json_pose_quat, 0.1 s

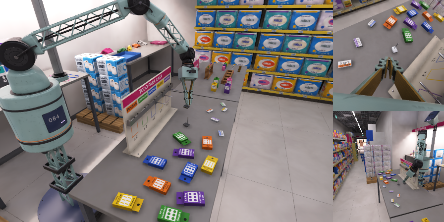R 724 574 968, 23 -49 -84, -76 -63 16, 3. Base. Camera 1067 -562 1574, -36 79 -50, 91 41 -1
{"arm": {"position": [0.724, 0.574, 0.968], "rotation": [0.183, 0.877, -0.391, 0.210], "gripper": 0.003}, "base": [0.000, 0.000, 0.000]}

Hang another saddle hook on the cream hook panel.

{"arm": {"position": [0.732, 0.526, 1.002], "rotation": [0.244, 0.889, -0.368, 0.123], "gripper": 0.000}}
